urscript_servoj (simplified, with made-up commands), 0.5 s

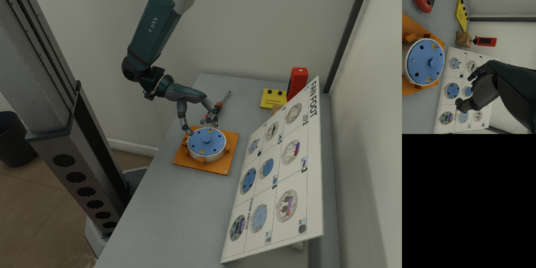R joints 35 98 119 -98 -60, 328 -213 150, 16 -75 -65, 99 16 6, 40, tips 18 14 123, 17 86 125, 5 52 105. Torso joints 956. Base. Camera 248 -704 632, 11 69 -71, 98 -21 -5
servoj([0.6089, 1.7032, 2.0720, -1.7032, -1.0475])
rq_move(148)
set_thumb([0.018, 0.014, 0.123])
set_index([0.017, 0.086, 0.125])
set_middle([0.005, 0.052, 0.105])
set_torso([0.956])
set_base([0.000, 0.000, 0.0000])

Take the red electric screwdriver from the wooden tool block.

rq_move(0)
set_thumb([0.015, -0.013, 0.123])
set_index([0.024, 0.106, 0.125])
set_middle([0.007, 0.106, 0.126])
set_base([0.000, 0.000, 0.0001])
